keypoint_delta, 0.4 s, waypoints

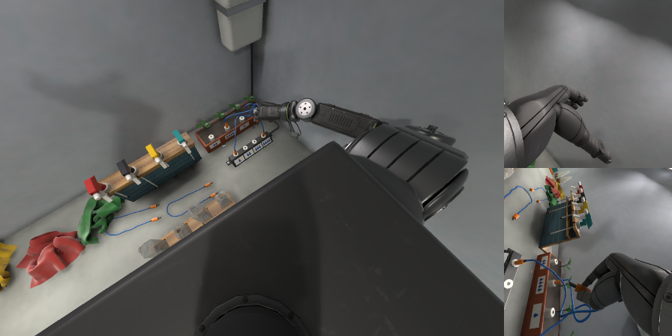R 26 533 458, -37 78 50, -93 -35 -14, 3, tips 14 27 104, 14 46 105, 5 38 52, -8 36 47, -18 35 43. L -447 72 101, 3 31 95, 100 3 -5, 81, tips 13 10 103, 18 -89 104, 3 -89 105, -11 -90 102, -24 -88 86. Base. Head -34 66. Camera 782, 0 91 41, 100 0 0

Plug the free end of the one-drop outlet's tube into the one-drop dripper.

R423549536561438577567447583t504527487i506473484m500500500r500500500l500500500 L500500500500500500500500500 B500500500
